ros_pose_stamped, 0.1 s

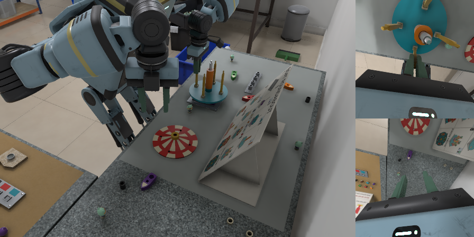R 398 -416 1130, -1 0 -100, 89 47 -1, 42. L 289 83 929, -1 0 -100, -1 -100 0, 7. Base. Camera 687 -847 1549, -35 66 -66, 88 47 0
right_pose: {position: {x: 0.3983, y: -0.4161, z: 1.1302}, orientation: {x: -0.517, y: -0.856, z: 0.001, w: 0.006}}
right_gripper: {position: 0.0418}
left_pose: {position: {x: 0.2892, y: 0.0833, z: 0.9289}, orientation: {x: 1.000, y: -0.003, z: -0.004, w: 0.002}}
left_gripper: {position: 0.0069}
base: {forward: 0.0000, left: 0.0000, turn_left: 0.000}

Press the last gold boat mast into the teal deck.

right_pose: {position: {x: 0.3987, y: -0.4163, z: 1.1293}, orientation: {x: -0.517, y: -0.856, z: 0.002, w: 0.007}}
left_pose: {position: {x: 0.2903, y: 0.0833, z: 0.9295}, orientation: {x: 1.000, y: -0.003, z: 0.001, w: 0.002}}
left_gripper: {position: 0.0000}
base: {forward: 0.0000, left: -0.0001, turn_left: 0.000}
